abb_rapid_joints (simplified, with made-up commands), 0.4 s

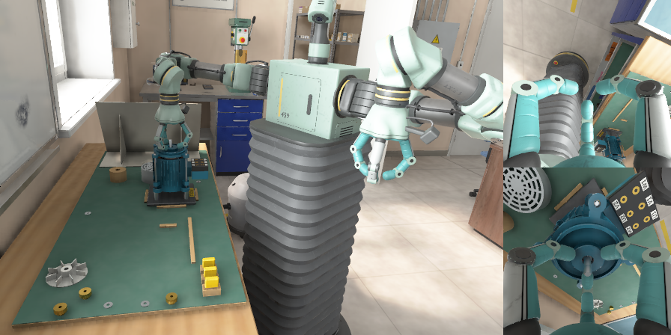R joints 97 63 -95 127 -121 108 126, 385 -293 194, 0 0 -100, 13 99 0, 39, tips 0 -26 133, 25 15 133, -24 15 133. L joints 106 80 -78 121 -130 145 6, 334 411 317, 0 0 -100, 94 33 0, 27, tips 0 22 133, 19 -11 133, -19 -11 133. Torso joints 448. Base. Camera 966 714 576, -64 -67 -36, -74 67 6
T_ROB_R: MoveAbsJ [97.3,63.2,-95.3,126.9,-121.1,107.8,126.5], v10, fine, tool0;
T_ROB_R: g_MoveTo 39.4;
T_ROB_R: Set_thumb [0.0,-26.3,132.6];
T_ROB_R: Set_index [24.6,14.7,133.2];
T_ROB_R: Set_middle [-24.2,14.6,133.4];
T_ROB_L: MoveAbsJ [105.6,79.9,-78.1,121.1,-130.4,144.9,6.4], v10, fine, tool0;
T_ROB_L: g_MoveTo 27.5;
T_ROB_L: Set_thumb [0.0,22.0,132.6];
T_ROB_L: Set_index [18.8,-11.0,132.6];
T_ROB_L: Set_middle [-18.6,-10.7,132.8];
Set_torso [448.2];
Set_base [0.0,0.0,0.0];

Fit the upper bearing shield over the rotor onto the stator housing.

T_ROB_R: MoveAbsJ [96.0,63.2,-95.5,126.9,-121.9,106.8,126.9], v30, fine, tool0;
T_ROB_R: g_MoveTo 24.9;
T_ROB_R: Set_thumb [0.0,-12.6,124.6];
T_ROB_R: Set_index [1.8,5.4,118.2];
T_ROB_R: Set_middle [-2.0,3.4,118.3];
T_ROB_L: g_MoveTo 27.7;
T_ROB_L: Set_thumb [0.0,21.6,133.2];
T_ROB_L: Set_index [18.4,-10.4,132.9];
T_ROB_L: Set_middle [-18.9,-10.8,132.9];
